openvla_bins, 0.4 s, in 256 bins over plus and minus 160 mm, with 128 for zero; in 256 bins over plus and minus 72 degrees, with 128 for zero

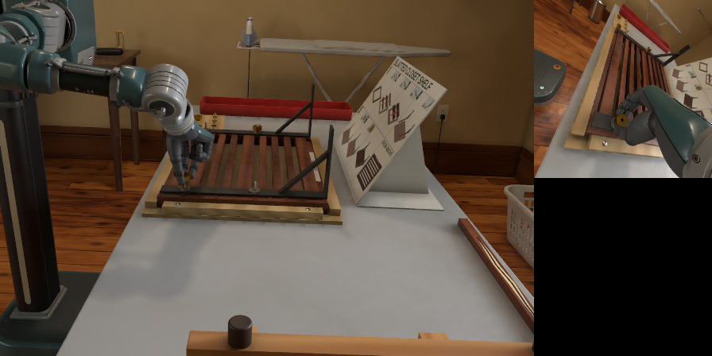R -169 -6 1033, -5 92 39, 26 -36 90, 17, tips 14 31 124, 23 63 125, 5 63 124, -10 43 56, -22 42 51. Base. Camera 464, 5 -93 -38

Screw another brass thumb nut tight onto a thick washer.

128 132 130 127 150 137 4 128 128 128 128 128 128 128 128 128 128 128 128 128 128 128 128 128 128
